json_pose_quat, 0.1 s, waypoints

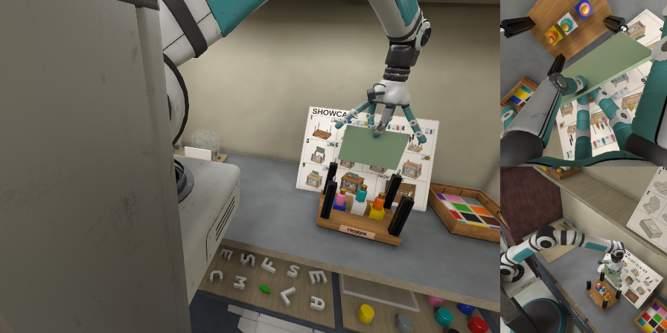R 595 -406 278, 1 1 -100, 100 -8 1, 1, tips 0 -8 146, 112 -36 130, 6 7 147, -6 7 146, -108 -35 134. Base. Camera -141 -190 486, 87 19 -46, 24 -97 6
{"arm": {"position": [0.595, -0.406, 0.278], "rotation": [0.000, -0.734, -0.680, -0.006], "gripper": 0.001, "thumb": [0.000, -0.008, 0.146], "index": [0.112, -0.036, 0.130], "middle": [0.006, 0.007, 0.147], "ring": [-0.006, 0.007, 0.146], "little": [-0.108, -0.035, 0.134]}, "base": [0.000, 0.000, 0.000]}

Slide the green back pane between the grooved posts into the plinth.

{"arm": {"position": [0.595, -0.407, 0.260], "rotation": [0.002, -0.733, -0.680, -0.010], "gripper": 0.015, "thumb": [0.000, 0.016, 0.128], "middle": [-0.009, -0.013, 0.129], "ring": [0.007, -0.011, 0.130]}}
